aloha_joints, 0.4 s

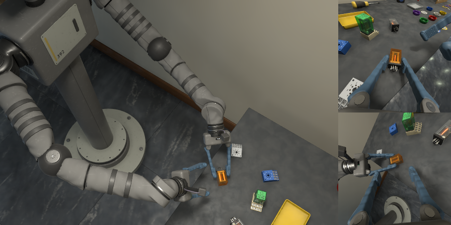R joints 78 26 -90 50 -74 59 -38, 756 -112 97, 28 63 -73, 56 -72 -41, 87. L joints 52 1 -35 40 -127 47 -60, 793 -30 24, 54 -63 -56, -76 -65 0, 33. Camera 891 -478 1323, -28 38 -88, 84 54 -3
[0.913, 0.017, -0.612, 0.693, -2.219, 0.827, -1.046, 0.27, 1.360, 0.452, -1.568, 0.864, -1.293, 1.022, -0.655, 0.70]

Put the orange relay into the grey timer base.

[0.897, 0.070, -0.640, 0.837, -2.257, 0.871, -0.983, 0.00, 1.342, 0.497, -1.510, 0.827, -1.174, 1.158, -0.549, 0.48]
